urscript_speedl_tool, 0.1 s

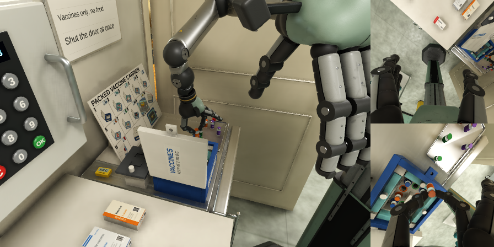R 47 502 692, 23 96 12, 86 -26 44, 13, tips 0 -17 145, 23 97 134, 0 14 147, -23 97 134. L 128 139 220, 0 100 0, -31 0 95, 126, tips 0 76 145, 23 -74 147, 0 -74 147, -23 -74 147. Base. Camera 665, 0 57 82, 100 -1 0

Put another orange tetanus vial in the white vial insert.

speedl(in_tool([-0.198, -0.148, -0.036, -0.13, -0.03, -0.06]), a=5) # right
rq_move(236) # right
set_thumb([0.000, 0.000, 0.000]) # right
set_index([0.000, 0.000, 0.000]) # right
set_middle([0.000, 0.000, 0.000]) # right
set_ring([0.000, 0.000, 0.000]) # right
speedl(in_tool([0.003, -0.002, 0.001, 0.00, 0.00, 0.00]), a=5) # left
rq_move(0) # left
set_thumb([0.000, 0.000, 0.000]) # left
set_index([0.000, 0.000, 0.000]) # left
set_middle([0.000, 0.000, 0.000]) # left
set_ring([0.000, 0.000, 0.000]) # left
set_base([0.000, 0.000, 0.00])
